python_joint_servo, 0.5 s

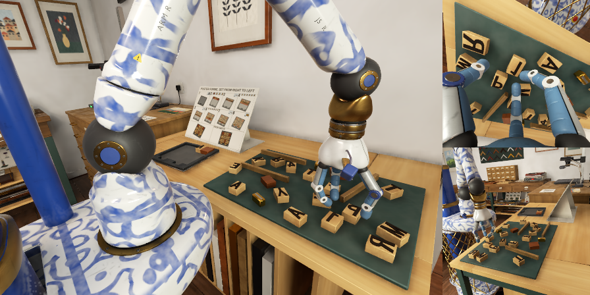R joints 36 24 0 115 2 41 -123, 393 -243 81, 1 1 -100, 9 100 1, 44, tips 0 -59 147, 13 8 146, -14 8 147. Torso joints 498. Base. Camera -40 -371 372, 62 70 -36, 73 -68 -7
arm.servo_j([0.637, 0.419, -0.007, 1.999, 0.031, 0.722, -2.143])
arm.gripper.move(0.044)
arm.move_thumb(0.000, -0.059, 0.147)
arm.move_index(0.013, 0.008, 0.146)
arm.move_middle(-0.014, 0.008, 0.147)
torso.move(0.498)
base.move(0.000, 0.000, 0.000)

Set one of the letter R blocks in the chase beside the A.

arm.servo_j([0.787, 0.520, 0.008, 1.878, 0.000, 0.735, -2.401])
arm.move_index(0.014, 0.008, 0.146)
